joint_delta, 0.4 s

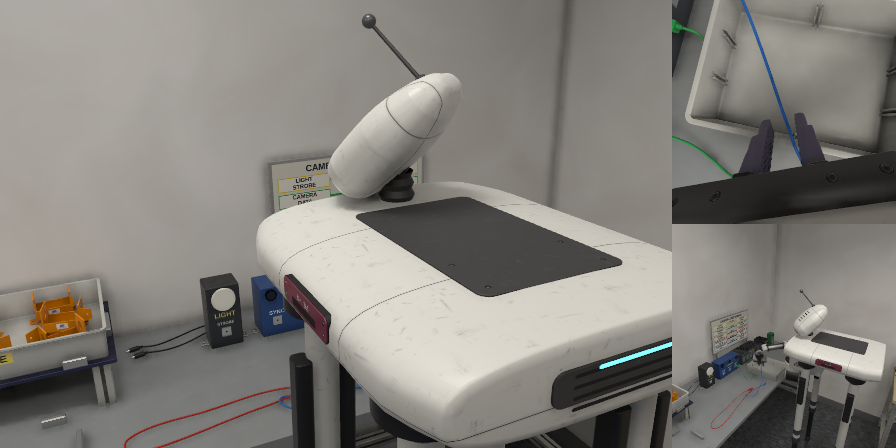R joints 81 98 -90 127 71 -98 110, 639 -221 110, 15 -46 -88, -91 -40 6, 25. Torso joints 604. Base. Camera -586 420 838, 87 -37 -32, -40 -92 -3

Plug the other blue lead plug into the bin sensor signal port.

R432582467559647472795500 B500500500
